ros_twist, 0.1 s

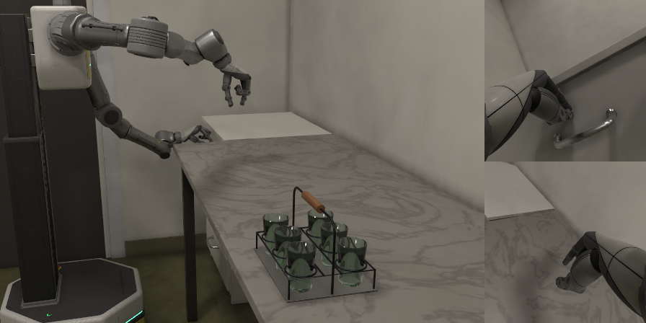R 617 -264 1023, 0 0 -100, 96 29 0, 17, tips 15 27 134, 16 74 136, 7 47 80, -11 43 71. L 667 419 722, 83 -16 -53, -54 -3 -84, 0, tips 16 -38 135, 20 -49 133, 7 -47 80, -11 -44 71. Base. Camera 143 -2074 1319, 25 93 -26, 96 -26 0

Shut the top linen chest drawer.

right_twist: {linear: {x: 0.009, y: 0.002, z: -0.005}, angular: {x: 0.00, y: 0.00, z: 0.00}}
right_gripper: {position: 0.018}
right_thumb: {thumb_x: 0.000, thumb_y: 0.000, thumb_z: 0.000}
right_index: {index_x: 0.000, index_y: 0.000, index_z: 0.000}
right_middle: {middle_x: 0.000, middle_y: 0.000, middle_z: 0.000}
right_ring: {ring_x: 0.000, ring_y: 0.000, ring_z: 0.000}
left_twist: {linear: {x: 0.004, y: 0.001, z: -0.005}, angular: {x: 0.00, y: 0.00, z: 0.00}}
left_gripper: {position: 0.000}
left_thumb: {thumb_x: -0.004, thumb_y: 0.006, thumb_z: -0.010}
left_index: {index_x: 0.009, index_y: 0.020, index_z: -0.009}
left_middle: {middle_x: 0.000, middle_y: 0.000, middle_z: 0.000}
left_ring: {ring_x: 0.000, ring_y: 0.000, ring_z: 0.000}
cmd_vel: {linear: {x: 0.000, y: 0.000}, angular: {z: 0.00}}
